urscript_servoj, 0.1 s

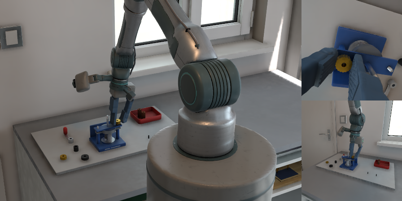R joints 2 57 94 16 30 -14, 609 11 106, 0 14 -99, 4 99 14, 22. Torso joints 370. Base. Camera -914 680 977, 80 -43 -43, -47 -88 1
servoj([0.0414, 0.9951, 1.6459, 0.2825, 0.5243, -0.2456])
rq_move(192)
set_torso([0.370])
set_base([0.000, 0.000, 0.0000])

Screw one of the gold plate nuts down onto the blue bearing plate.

servoj([0.0374, 0.9747, 1.6982, 0.3079, 0.4120, 0.2468])
rq_move(218)
set_base([0.000, 0.000, -0.0001])
